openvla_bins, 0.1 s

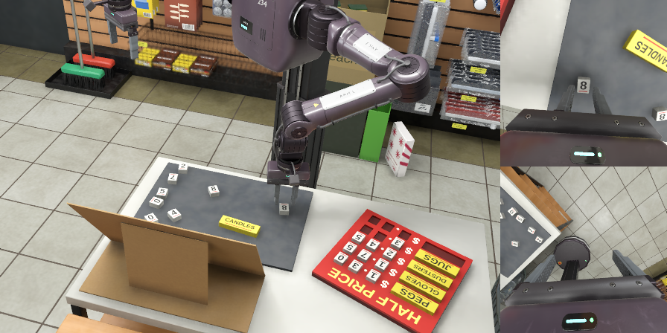R -371 -352 1635, -5 78 62, -63 -50 59, 110. L 96 94 1557, -5 78 62, -100 -5 -2, 35. Base. Camera 1084, 5 -78 -62

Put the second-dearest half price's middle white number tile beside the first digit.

128 128 128 128 128 128 255 128 131 130 128 128 128 81 128 128 128
